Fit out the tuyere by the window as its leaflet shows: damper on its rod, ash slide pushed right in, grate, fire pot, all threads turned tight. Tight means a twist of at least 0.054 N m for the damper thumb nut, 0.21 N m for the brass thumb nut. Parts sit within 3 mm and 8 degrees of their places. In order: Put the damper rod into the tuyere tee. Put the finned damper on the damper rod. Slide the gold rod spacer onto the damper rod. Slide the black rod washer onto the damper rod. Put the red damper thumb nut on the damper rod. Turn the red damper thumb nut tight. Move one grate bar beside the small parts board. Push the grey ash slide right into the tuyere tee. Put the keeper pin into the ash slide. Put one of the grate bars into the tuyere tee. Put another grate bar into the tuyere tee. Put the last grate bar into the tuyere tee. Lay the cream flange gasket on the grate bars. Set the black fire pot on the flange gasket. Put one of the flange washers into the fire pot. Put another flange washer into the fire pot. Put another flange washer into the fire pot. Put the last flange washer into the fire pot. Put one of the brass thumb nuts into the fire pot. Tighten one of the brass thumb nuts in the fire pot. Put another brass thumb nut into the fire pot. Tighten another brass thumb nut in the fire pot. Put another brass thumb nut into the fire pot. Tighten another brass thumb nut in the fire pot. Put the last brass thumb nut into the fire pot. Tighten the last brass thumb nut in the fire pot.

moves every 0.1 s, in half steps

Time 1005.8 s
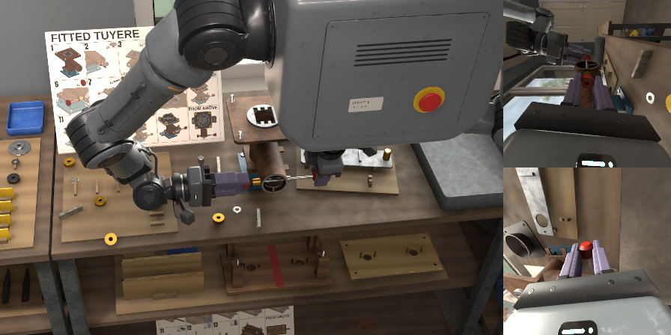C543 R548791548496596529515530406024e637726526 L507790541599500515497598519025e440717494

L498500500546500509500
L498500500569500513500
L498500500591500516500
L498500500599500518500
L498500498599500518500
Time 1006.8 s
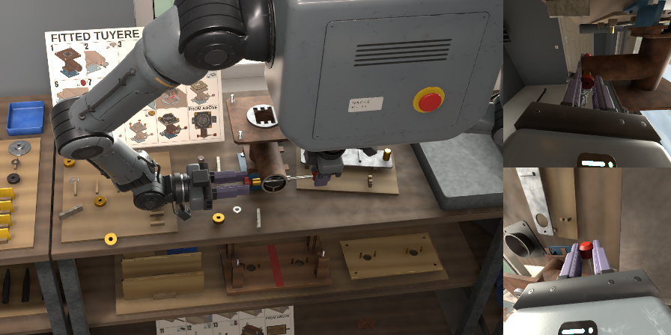C543 R548791548496596529516530406024e637726526 L507790541599500516485477596025e432711494

L500500498599502516500
L500500498599500518500
L500500498599500518500
L500500498599502516500
L500500498599502516500
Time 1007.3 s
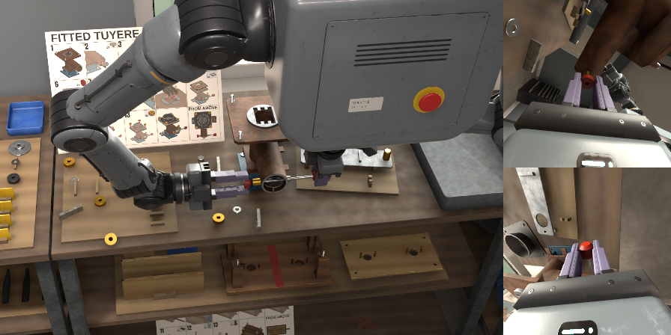C543 R548791548496596529516530406024e637726526 L507790541599500516496403525025e431709496

L500500498599500516500
L500500498601500517500
L500500498601500519500
L500500498599502518500
L500502498599502516500
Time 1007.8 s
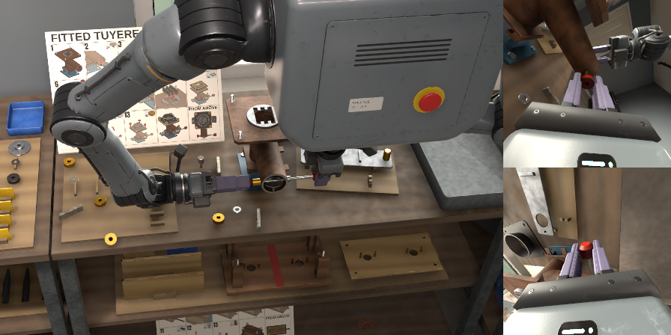C543 R548791548496596529516530406024e637726526 L507790541599501516511425434025e431709499

L500502498599502516500
L500500498599502516500
L500502498599502518500
L500502498599502518500
L500502498599502516500
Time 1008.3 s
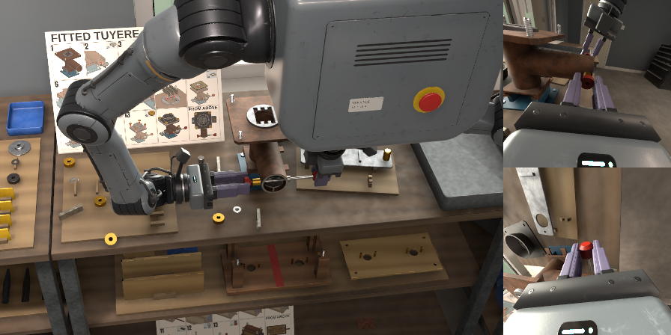C543 R548791548496596529515530406024e637726526 L508790541599500516516514402025e435711503

L500502500599502518500
L500502500595500518510
L500502500577502515506
L500500500555502512500
L498500500530500506500
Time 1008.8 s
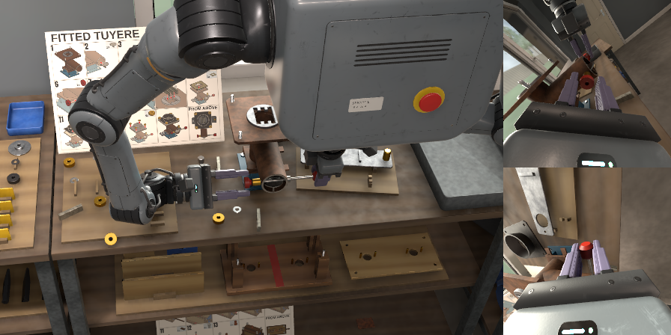C543 R548791548496596529515530406024e637726526 L508790541599500516509581442035e439713506

hold
hold
hold
hold
hold
L498500500478500497500
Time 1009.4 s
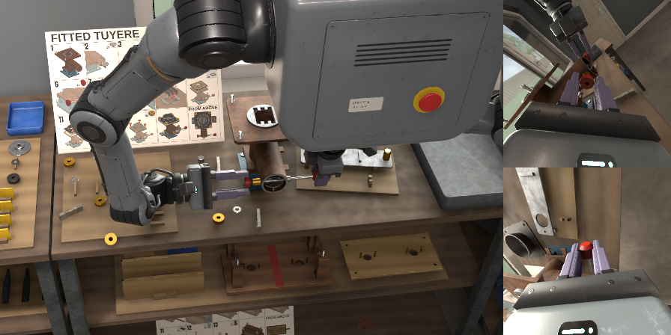C543 R548791548496596529515529406024e637726526 L508790540599500516509582443031e439713506

L498500500452500491500
L498500500429500487500
L498502500409500484500
L498500500401500484500
L498500498401500484500
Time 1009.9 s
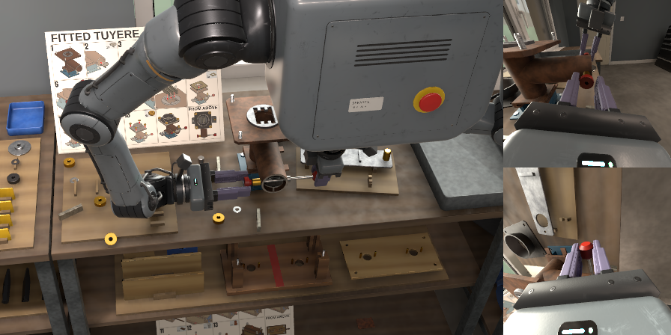C543 R548791548496596529515529406024e637726526 L508790540599500516515525404031e436711503

L498498500401500484500
L498500500399500483500
L498500500399500481500
L498500500399500481500
L498500500399500483500
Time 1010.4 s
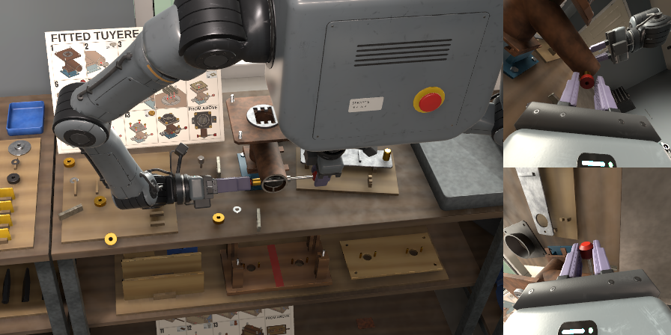C543 R548791548496596529515530406024e637726526 L508790540599500516510425434031e432710500

L498500500401500484500
L496500500401500484500
L498500500399500483500
L498500500399500483500
L498500500401500482500
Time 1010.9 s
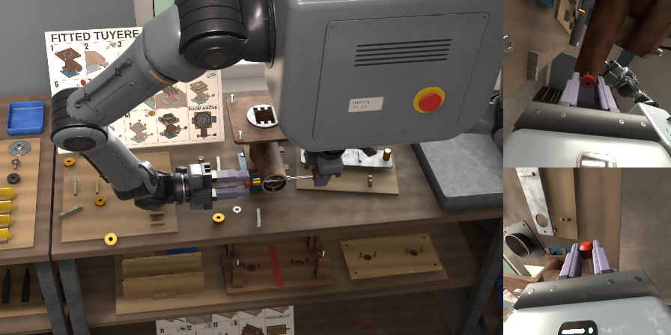C543 R548791548496596529515529406024e637726526 L508790540599500516496403526031e431709496

L498500500401500482500
L498500500399502483500
L498500500399502483500
L498500500401500484500
L498500498401500484500
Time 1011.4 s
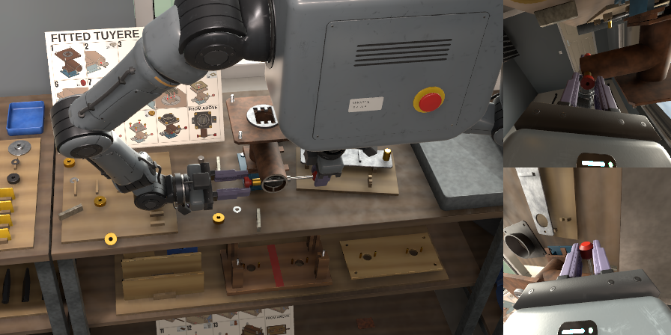C543 R548791548496596529515529406024e637726526 L508790540599500516486459590031e432711494

L498500500399500481500
L498500500399500481500
L498500500401500484500
L498500500401500484500
L498500500399500481500
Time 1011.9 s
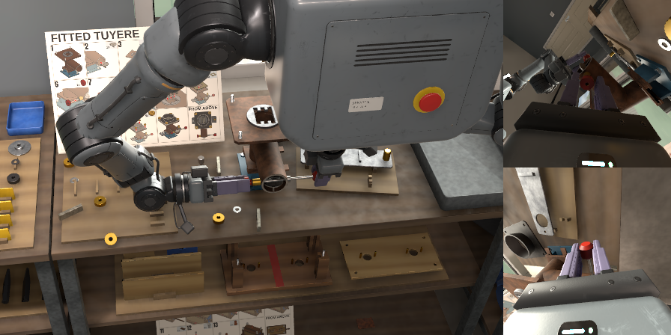C543 R548791548496596529515529406024e637726526 L508790540599500516487562577031e435714492

L500498500399500481500
L500500500401502482500
L498500500401502482500
L498498502403500484490e514510505
L498500498421500487500
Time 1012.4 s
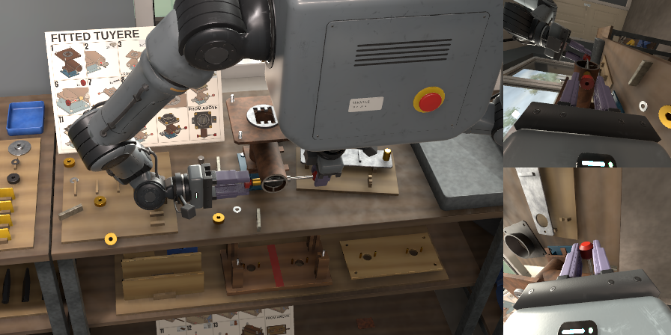C543 R548791548496596529515529406024e637726526 L508790541599500516500600501031e441718494

L498500498445500490500
L498500502470500494500
L498500500
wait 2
L498500500502500500494
hold
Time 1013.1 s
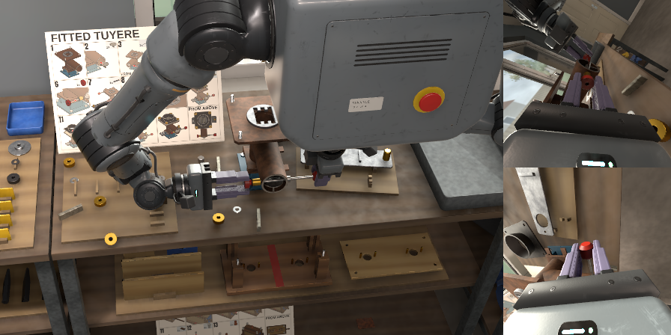C543 R548791548496596529515530406024e637726526 L508790540599500516504597475025e442719494

hold
L498500500522500503500
L498500500546500509500
L498500500571500513500
L498502500591500516500
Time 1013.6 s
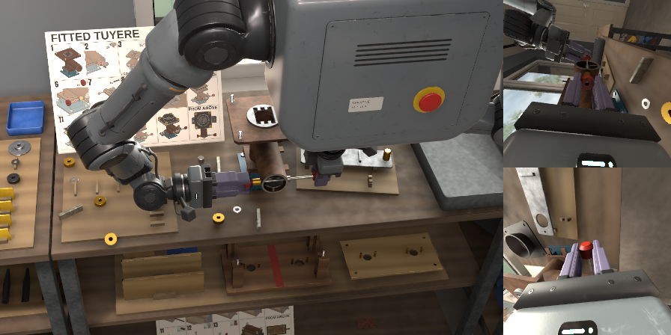C543 R548791548496596529515530406024e637726526 L508790540599500516497598517025e440717494

L498500500599500518500
L498500500599500518500
L498500500599500518500
L498500500599500518500
L498500498601502519500
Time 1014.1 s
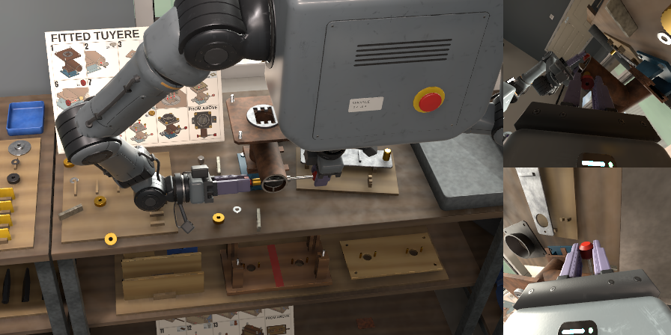C543 R548791548496596529515530406024e637726526 L508790541599500516485540590025e435714493

L500500498599502518500
L500500498599500516500
L500500498599502516500
L500500498599502518500
L500500498599500518500
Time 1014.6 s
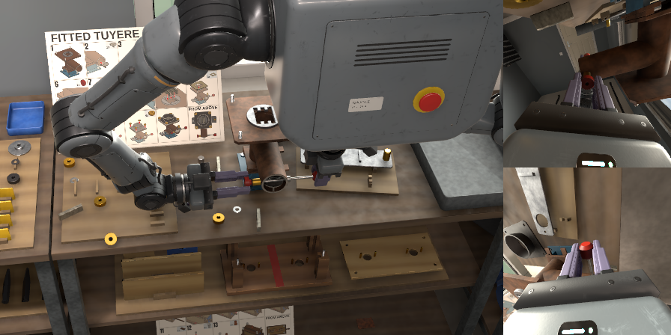C543 R548791548496596529515530406024e637726526 L508790541599500516486446583025e432711494

L500500498599502518500
L500500498599502518500
L500500498599502518500
L500500498599502518500
L500500498599500518500
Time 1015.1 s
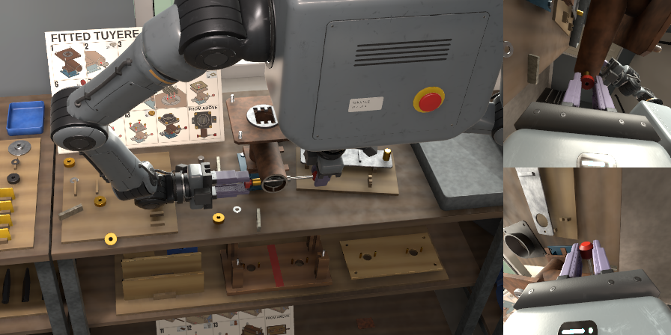C543 R548791548496596529515529406024e637726526 L508790541599500516500400502025e431709497

L500502498599500516500
L500502498599502518500
L500502498599500518500
L500502498599500518500
L500502498599500518500
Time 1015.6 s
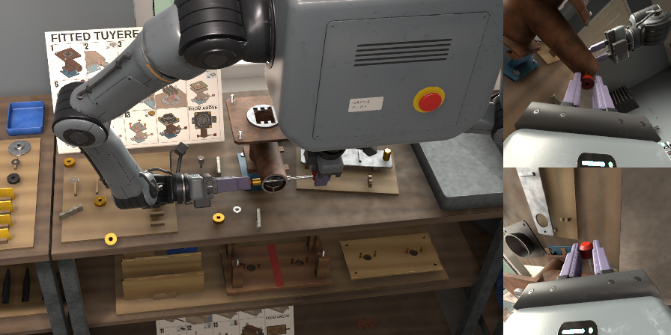C543 R548791548496596529516530406024e637726526 L508789541599500516513443419025e432709500

L500502498599502518500
L500502498599502518500
L500502498599500518500
L500500500597500516500
L500500500579502513500
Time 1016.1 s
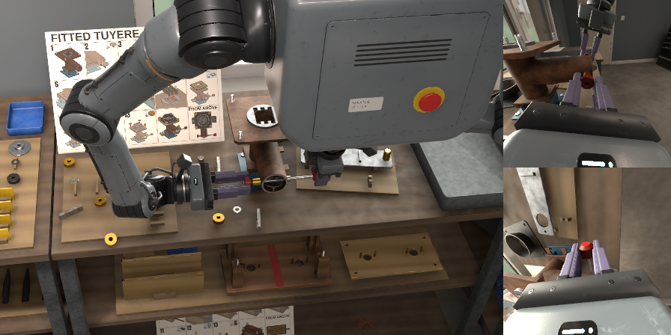C543 R548791548496595530516530406024e637726526 L508790541599500516515533407025e435711504

L500500498557502510500
L500500498532500506504
hold
L498500500502502500500
hold
